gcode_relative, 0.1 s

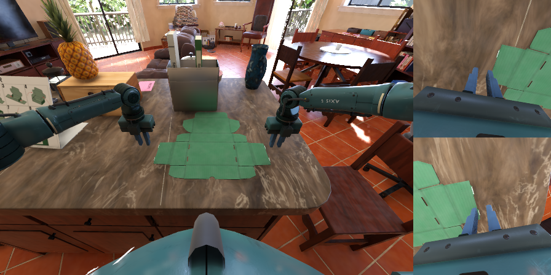R 551 -279 64, -1 -2 -100, -1 -100 2, 20. L 556 252 70, 0 1 -100, 1 -100 -1, 20. Base. Head 0 43. Camera 112 0 510, 73 0 -68, 0 -100 0

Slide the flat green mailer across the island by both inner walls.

T1 G91 G1 X0.1 Y-1.7 Z-6.2 A0.0 B0.0 C-0.3 S20.4
T2 G91 G1 X0.6 Y-1.1 Z-7.0
M100 (base) 0.3 0.0 0.0
